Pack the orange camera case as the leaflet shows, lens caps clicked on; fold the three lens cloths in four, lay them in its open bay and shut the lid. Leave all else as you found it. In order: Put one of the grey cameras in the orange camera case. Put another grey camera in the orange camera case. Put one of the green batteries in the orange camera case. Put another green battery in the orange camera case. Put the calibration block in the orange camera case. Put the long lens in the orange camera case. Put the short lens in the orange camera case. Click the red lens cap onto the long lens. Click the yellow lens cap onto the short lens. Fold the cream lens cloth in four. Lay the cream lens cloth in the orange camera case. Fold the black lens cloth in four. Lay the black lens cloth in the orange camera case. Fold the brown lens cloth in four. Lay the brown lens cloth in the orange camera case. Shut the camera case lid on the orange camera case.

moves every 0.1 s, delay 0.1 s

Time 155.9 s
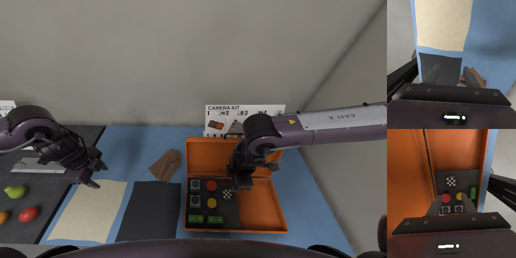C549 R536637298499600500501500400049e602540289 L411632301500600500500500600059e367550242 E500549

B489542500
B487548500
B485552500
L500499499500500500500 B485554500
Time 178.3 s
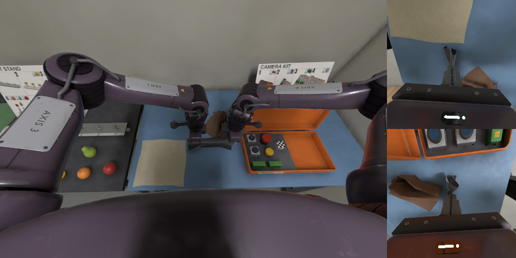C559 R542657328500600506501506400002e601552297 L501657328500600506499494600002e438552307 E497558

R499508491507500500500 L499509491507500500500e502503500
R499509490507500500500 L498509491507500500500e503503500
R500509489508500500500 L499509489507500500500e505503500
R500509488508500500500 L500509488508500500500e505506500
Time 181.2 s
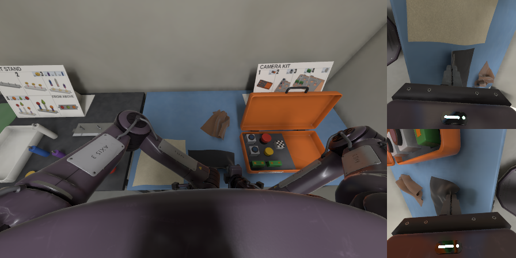C559 R543679298499579561501561421002e604583284 L502678298499579561500439579002e454585298 E497558

hold
hold
hold
hold
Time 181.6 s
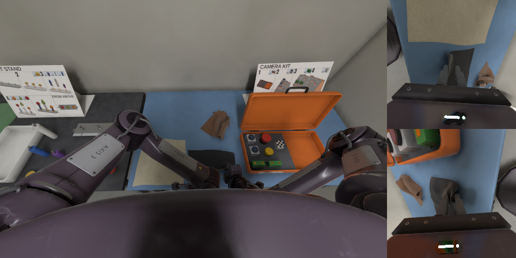C559 R543679298500579561501561421016e604583284 L502678298499579561500439579016e454585298 E497558

hold
R499497497499500500500 L499497497498500500500
R499495496497500500500e514494488 L500495495496500500500
R499495495495500500500e518493482 L500494495495500500500
R499495494495500500500e518492483 L500494495495500500500
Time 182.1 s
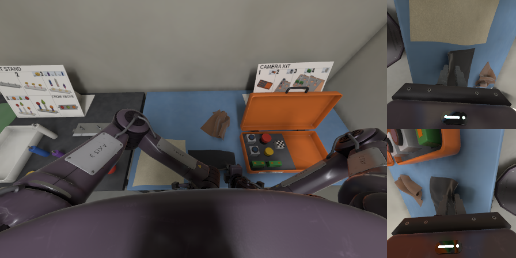C559 R543677297500582558500558418016e609581280 L502677297499582557500443582016e453584299 E497558

R499495494495499500500e516492483 L499494494495500500500
R499494494495499500500e515493481 L499494494494500500503
R499494495496500500500e514494482 L499494495494500500500
R499495494496500500500e513494483 L499494495495500500500
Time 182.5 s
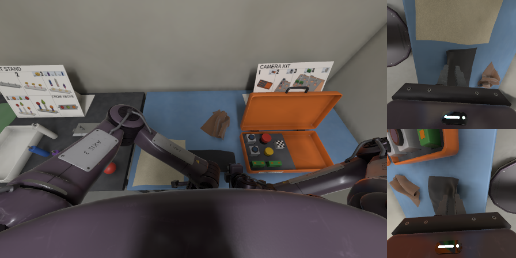C559 R543675296499585552501552415016e614579275 L502675295499586551500449586016e451582300 E497558

R498495495495500501500e512494483 L499493496495500500500e494490505
R498494496495500500503e511494483 L499492498493500500500e494485507
R498493497495500500500 L499490502491499500500e488483508
R499493499494500500500 L498488506490500500500e486478509
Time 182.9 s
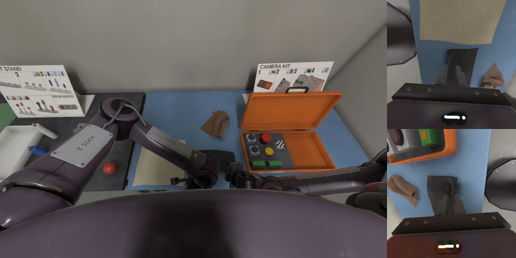C559 R543673295499589545501545411019e619576267 L502671295499592540499460592019e447576303 E497558

R499492501493500500500 L498486507489500500500e487474509
R500491502493499500500e501505492 L499485507488500500500e485478506
R500491502492499500500e496510497 L496485507489500499503e480483504
R500490504491500499500e491514508 L489486507490500499500
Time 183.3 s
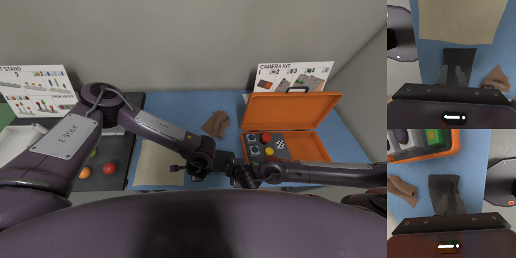C559 R543669296498593535501535407019e620578263 L501665298499597524499476597019e440566306 E497558

R500488507490500499503e488512515 L483487508490500500512
R501486510488500499500 L472489510491500500500
R501484513487500499515 L461489512493500500520
R502483518487500499500e488492530 L456490512494500500500
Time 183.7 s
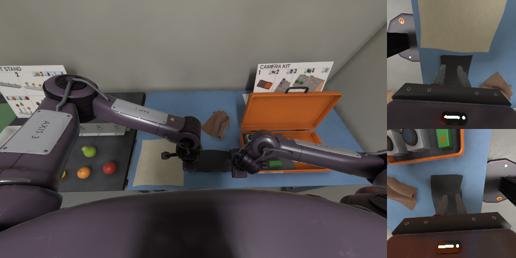C559 R543664300499598522501522402019e616581268 L492660302499599512499488599036e429562305 E497558

R503483521488500499523e490483531 L457490511494500500505
R504485520490500499500e492482526 L463491510494500500500
R504488518492500500505e492485520 L470493508495500500500
R503491514494500500500e495489514 L478494506497500500500
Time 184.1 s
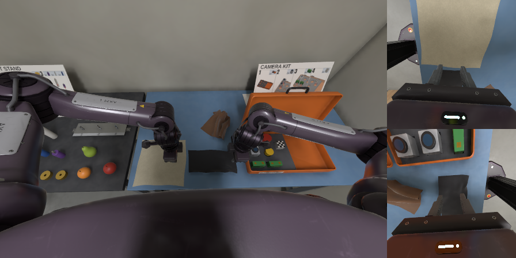C559 R546656310500600504500504400046e613574280 L474656308500600502500498600044e408555298 E497558

R502494509496500500500e496492510 L485496503498500500500
R501496504e497496506 L491498501
Re498499503 L497499500500500501503
hold
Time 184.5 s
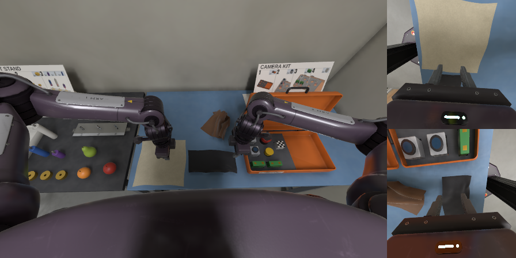C559 R547655313500600500500500400046e611572283 L469655309500600500500500600044e404554296 E497558

hold
hold
hold
hold
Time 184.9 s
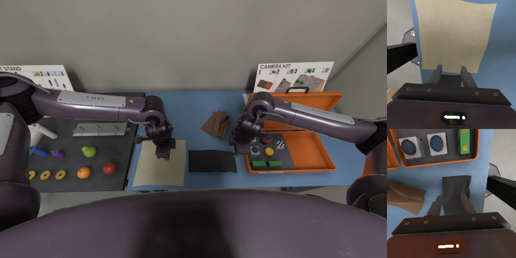C559 R546655313500600500500500400046e611572283 L469655309499600500500500600047e404554297 E497558

hold
R498501499500497500500
R497502499500494500500e497497505
R495502498500491500500e496493508
R494503498500489500500e494492510
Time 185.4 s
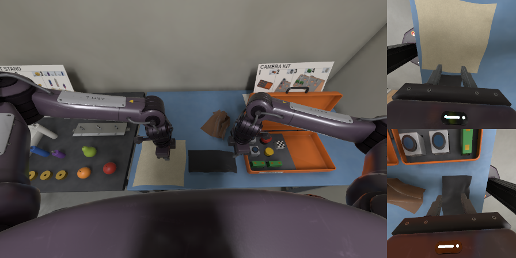C559 R545656313500600500509500400046e610570285 L469655309499600500500500600047e404554297 E497558

R492504498500487500500e494493510
R491504498500485500500e493493511 L499499499
R492504498500483500500e492493511
R491504498501483500500e492492511
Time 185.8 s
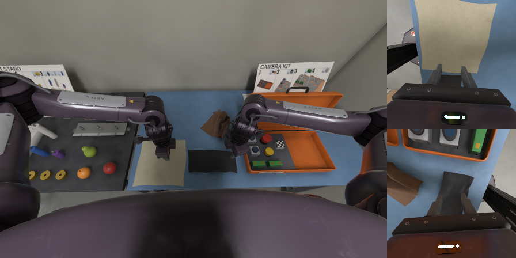C559 R542658312500600499528500404046e609568288 L469655309499600500500500600047e405554297 E497558

R491505497501484500500e491495510
R491505497500484500500
R492505498500484500500
R492505498500484500503
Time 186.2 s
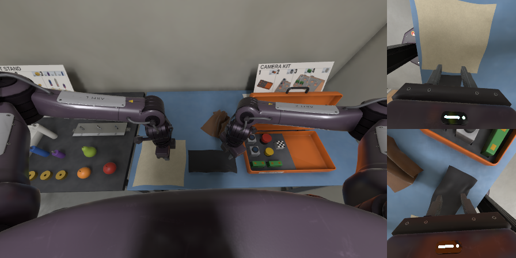C559 R539660312500600500552500414046e605566292 L469655309499600500500500600047e405554297 E497558

R492505498500483500500
R491504497500483500500
R491504497500484500500
R491505498500484500500
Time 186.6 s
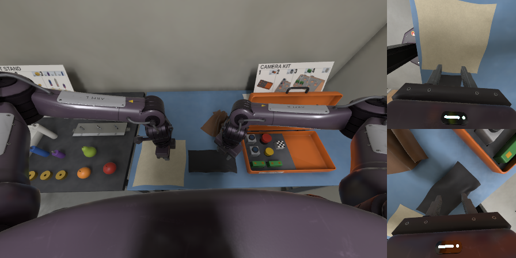C559 R534663311500600500574500433049e601567295 L469655309499600500500500600047e405554297 E497558

R491505498500484500500
R491504498500484500500
R492504498500484500500
R492505498501484500500
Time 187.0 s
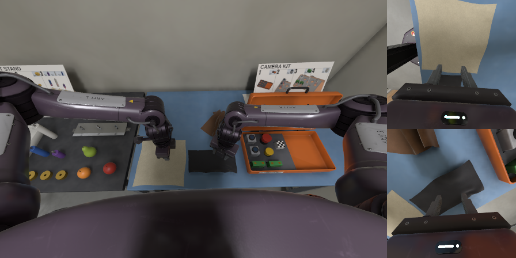C559 R531665310500600499589500454049e597568297 L469655309499600500500500600047e405554297 E497558

R491505498501483500500
R491505498500483500500
R491504498500484500500
R492504498500484500500
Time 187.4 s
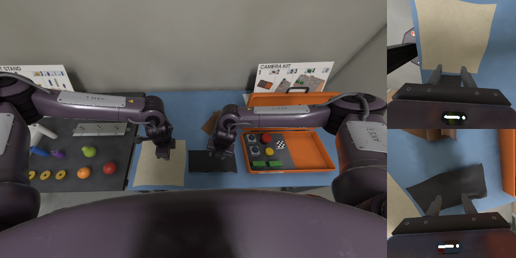C559 R527668310500600500597500475049e594569299 L469655309499600500500500600047e405554297 E497558

R493505498500485500500e490497507
R494505498500487500500e491498506
R495508498500491500500
R497512498500495500500
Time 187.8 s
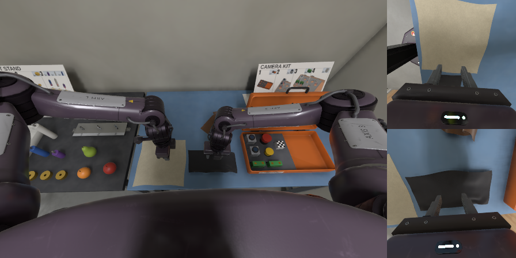C559 R524670310500600499600500497049e591569302 L469655309499600500500500600047e405554297 E497558

R499516499
R500518499
R500516499
R500513499
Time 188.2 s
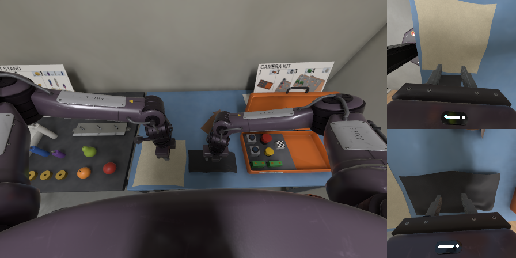C559 R524677310500600499600500499049e588572302 L469655309499600500500500600047e405554297 E497558

R500509499
R500506499
R500505499
R500504499
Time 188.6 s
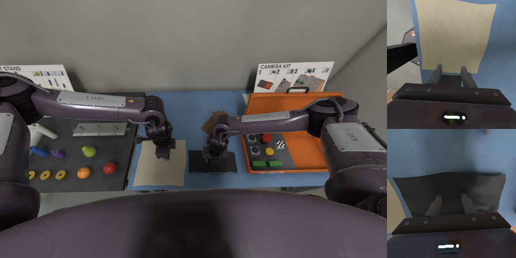C559 R524682310500600499600500499049e587575301 L469655309499600500500500600047e405554297 E497558

R500502499
R500501499500499500500
hold
hold
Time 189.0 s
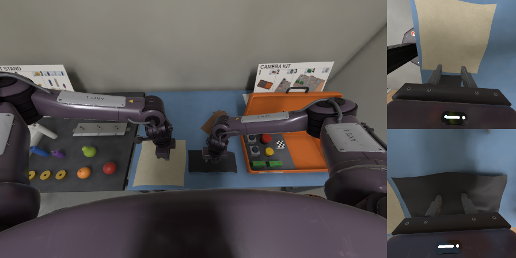C559 R524682310500600499600500500049e587575301 L469655309499600500500500600047e405554297 E497558

R500501499500500500494
hold
hold
hold
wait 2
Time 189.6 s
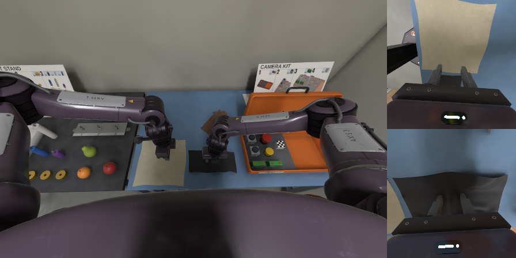C559 R524682310500600499600500500043e587575301 L469655309499600500500500600047e405554297 E497558

R501501499500500500495
hold
hold
R500501499500500500495
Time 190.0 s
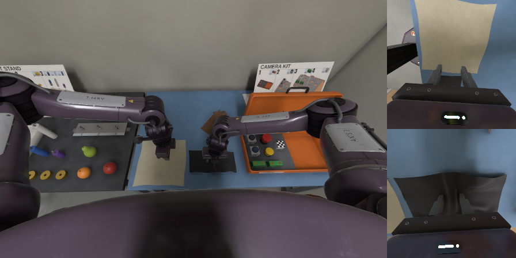C559 R524682310500600499600500500039e587575301 L469655309499600500500500600047e405554297 E497558

hold
R501501499500501500494
hold
hold
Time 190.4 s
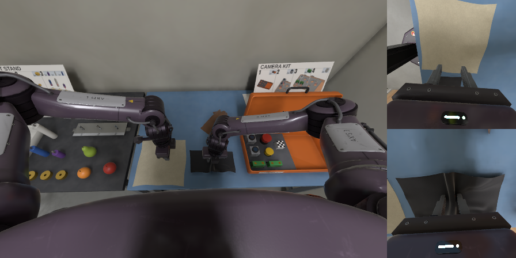C559 R524682310500600499600500500028e587575301 L469655309499600500500500600047e405554297 E497558

hold
R500501499500500500496
hold
R501501499500500500494
hold
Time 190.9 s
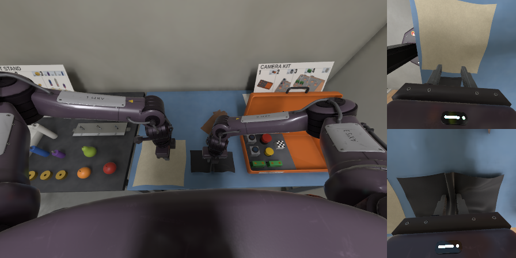C559 R523682310500600499600500500019e587575301 L469655309499600500500500600047e405554297 E497558

hold
R501501499500500500495
hold
hold
